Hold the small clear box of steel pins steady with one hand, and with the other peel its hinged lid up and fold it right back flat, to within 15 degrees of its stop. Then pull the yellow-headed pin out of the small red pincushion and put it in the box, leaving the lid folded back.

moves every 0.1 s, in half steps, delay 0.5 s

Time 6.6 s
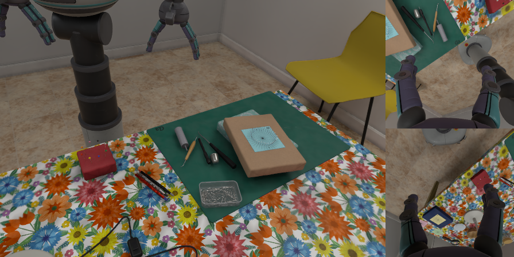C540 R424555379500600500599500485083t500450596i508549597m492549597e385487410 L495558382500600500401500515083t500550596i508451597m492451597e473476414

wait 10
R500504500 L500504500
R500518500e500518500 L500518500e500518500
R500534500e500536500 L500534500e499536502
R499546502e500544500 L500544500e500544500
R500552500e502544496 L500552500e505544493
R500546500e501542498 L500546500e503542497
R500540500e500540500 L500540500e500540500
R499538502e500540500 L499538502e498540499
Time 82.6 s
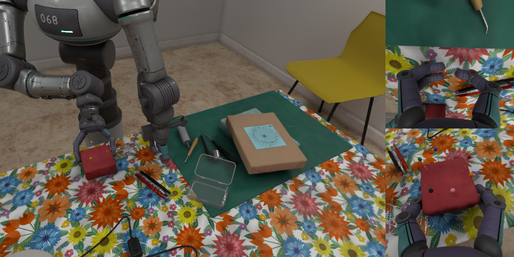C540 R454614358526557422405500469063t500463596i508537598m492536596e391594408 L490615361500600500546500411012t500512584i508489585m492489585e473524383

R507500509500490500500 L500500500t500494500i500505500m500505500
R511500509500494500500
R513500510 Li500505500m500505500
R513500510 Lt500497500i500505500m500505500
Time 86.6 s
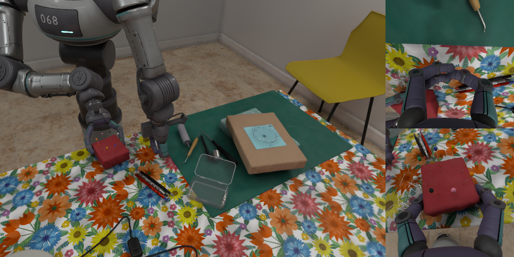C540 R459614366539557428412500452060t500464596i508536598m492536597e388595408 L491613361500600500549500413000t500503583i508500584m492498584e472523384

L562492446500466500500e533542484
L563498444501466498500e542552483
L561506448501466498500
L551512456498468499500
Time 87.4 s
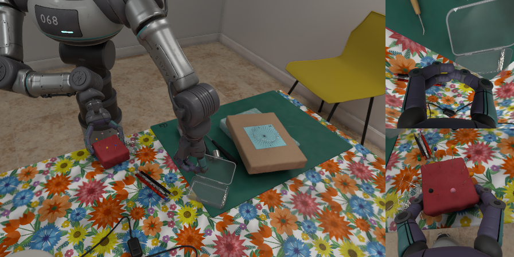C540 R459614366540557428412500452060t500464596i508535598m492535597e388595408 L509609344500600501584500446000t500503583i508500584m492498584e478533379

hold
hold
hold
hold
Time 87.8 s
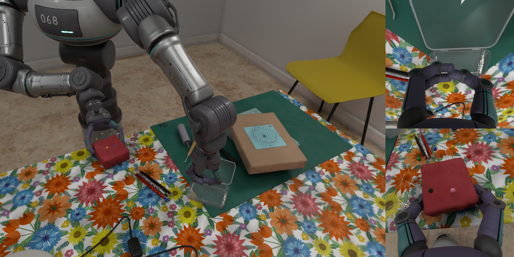C540 R459614366540557428412500452060t500464596i508535598m492535597e388595408 L515611339500600500590500457000t500503583i508500584m492498584e483542378

L513510490500486500500t500497498i500502499m500504499
L523520481500474500500t500496497i500503498m500504498
L516524487500480500500m500504498
L505520498m500504498
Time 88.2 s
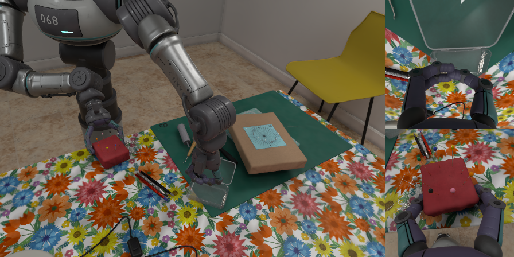C540 R459614366540557428412500452060t500464596i508535598m492535597e388595408 L515611339500600500590500457000t500503583i508500584m492498584e483542378

L500512500t500496498i500502499
hold
Lt500499499i500499500m500501499
Lt500505501i500493501m500495500
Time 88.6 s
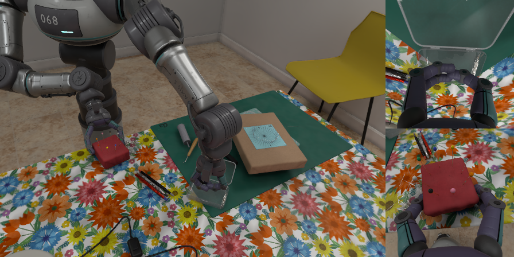C540 R459614366540557428412500452059t500464596i508535598m492535597e388595408 L518614337500600500594500467000t500502582i508501583m492499584e486547378

Lt500509502i500489502m500491501
Lt500509502i500489502
Lt500506501
hold
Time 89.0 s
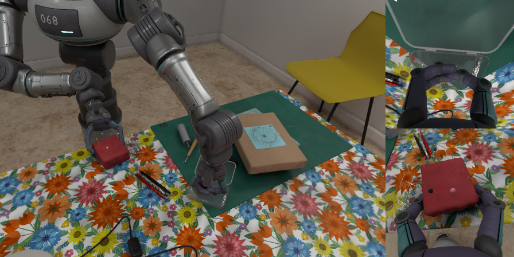C540 R459614366540557428412500452059t500464596i508535598m492535597e388595408 L518616337500600500595500469000t500501582i508502582m492500584e487551378

hold
hold
hold
hold
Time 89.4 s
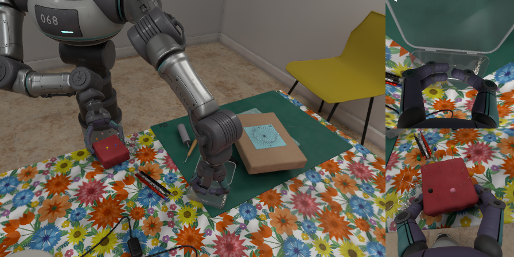C540 R459614366540557428412500452059t500464596i508535598m492535597e388595408 L518616337500600500595500469005t500509584i508493584m492492585e487551378

hold
hold
hold
L502488501498500499500
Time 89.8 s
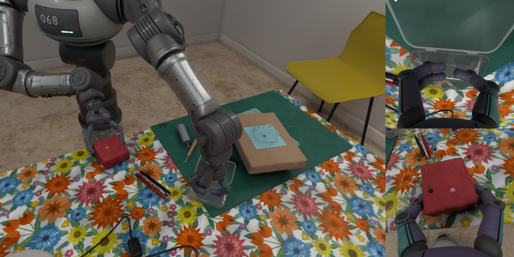C540 R459614366540557428412500452059t500464596i508535598m492535597e388595408 L518616337500600500595500468008t500510584i508490585m492491585e487551378

L503478497494500498500
L509474493493500497500
L517472490493500497500
L525476487494500498500
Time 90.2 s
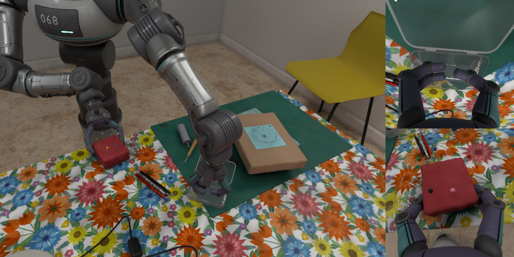C540 R459614366540557428412500452059t500464596i508535598m492535597e388595408 L518616337500600500595500468009t500510584i508490585m492491585e487551378

L530482485494500498500
L530490486493500497500
L524496489494500498500
L514498493496500498500
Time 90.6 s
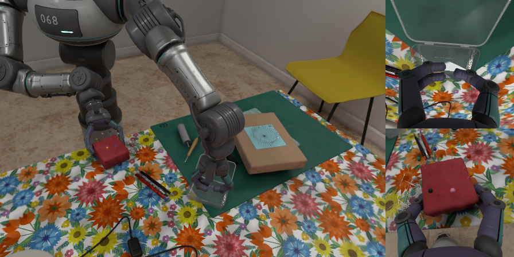C540 R459614366540557428412500452059t500464596i508535598m492535597e388595408 L519611336502600496595497469009t500510584i508490585m492491585e487547378

hold
hold
hold
hold
